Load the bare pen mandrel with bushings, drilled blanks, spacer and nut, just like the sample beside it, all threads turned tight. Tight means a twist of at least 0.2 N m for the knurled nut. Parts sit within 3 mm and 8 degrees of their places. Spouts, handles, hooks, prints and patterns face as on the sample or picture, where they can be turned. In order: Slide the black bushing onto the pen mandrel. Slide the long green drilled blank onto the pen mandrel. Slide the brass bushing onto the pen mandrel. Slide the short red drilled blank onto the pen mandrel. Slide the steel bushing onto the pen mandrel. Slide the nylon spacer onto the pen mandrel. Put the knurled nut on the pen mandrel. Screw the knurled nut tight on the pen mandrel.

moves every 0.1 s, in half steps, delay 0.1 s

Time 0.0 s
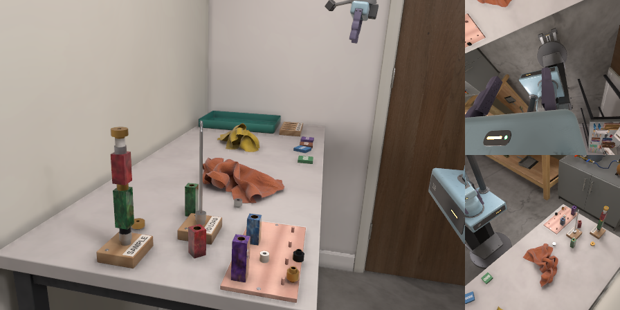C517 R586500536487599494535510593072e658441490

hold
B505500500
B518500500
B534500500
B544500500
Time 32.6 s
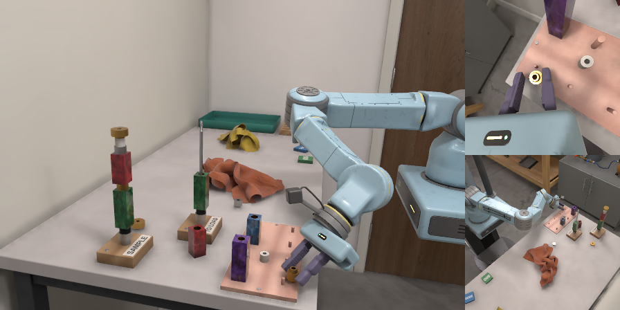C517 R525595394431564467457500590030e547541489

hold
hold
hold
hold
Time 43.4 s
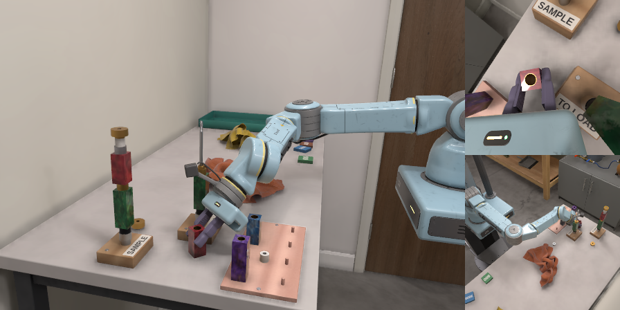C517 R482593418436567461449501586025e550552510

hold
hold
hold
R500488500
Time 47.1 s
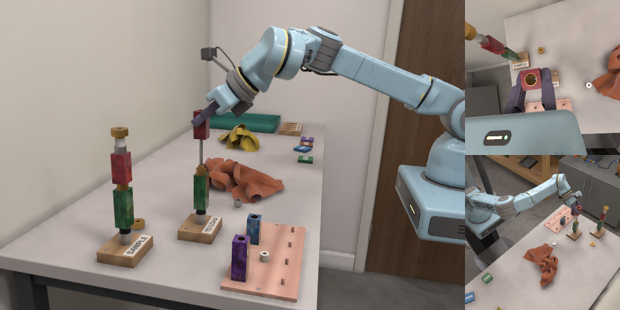C517 R484542441428567518525501597025e555506505

R500554498e490532501
R502536498
R502520500
R500514500
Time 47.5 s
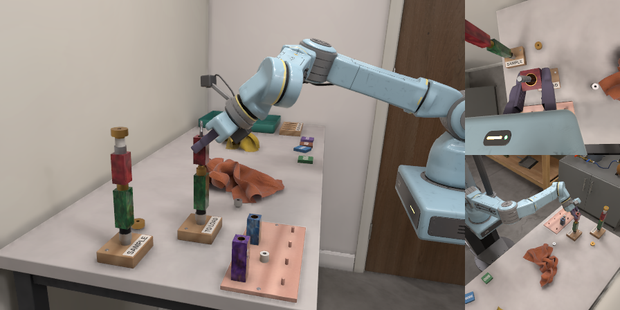C517 R484554440428567518525501597025e553513506

R498510502
R500510500
R500512500
hold
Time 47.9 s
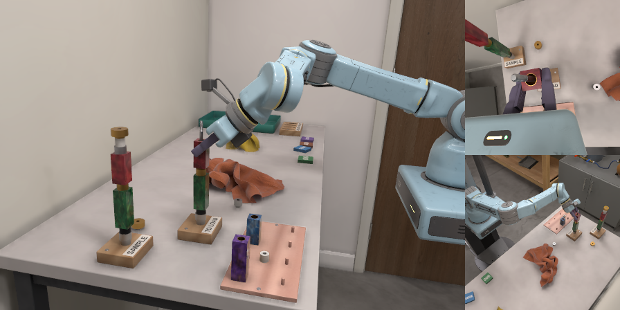C517 R484556440427567517525502597025e553514506

hold
R498506502
R498500502502498496500
R498500500502488498500
R498500500500482500500e499522526
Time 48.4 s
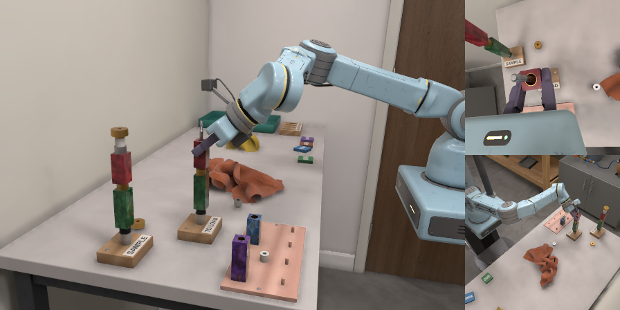C517 R484556441428567517524501597025e553513506

R498500500500496500500
R500502500500516500500
R502504498500524500500
R502502502500520500500
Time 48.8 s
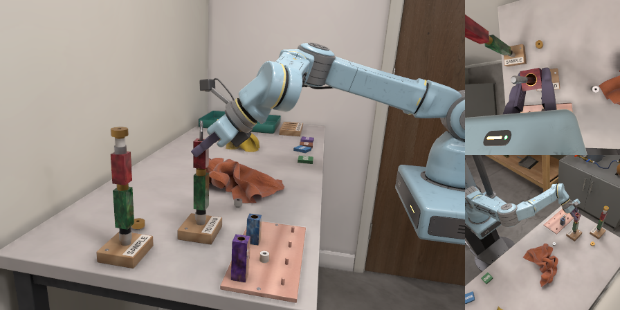C517 R484556440428567516522501597025e553515507

R500502502500504500500
R500506498500488500500
R500506500500488500500
hold
